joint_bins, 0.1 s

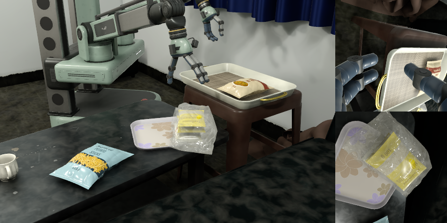R joints 41 106 199 2 -92 -8, 547 -595 618, 20 -13 -97, 81 -53 24, 126, tips 0 -83 142, 12 85 142, -12 85 142. L joints -11 110 58 15 -78 155, 603 2 653, 46 -35 -82, 66 -49 57, 34, tips 0 26 145, 12 -25 147, -12 -25 147. Torso joints 181. Camera 739 -1762 1020, -20 89 -40, 98 21 -2

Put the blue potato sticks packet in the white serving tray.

134 128 129 124 128 119 255 128 128 128 128 128 128 128 128 128 128 128 128 128 128 128 69 128 128 128 128 128 128 128 128 128 128
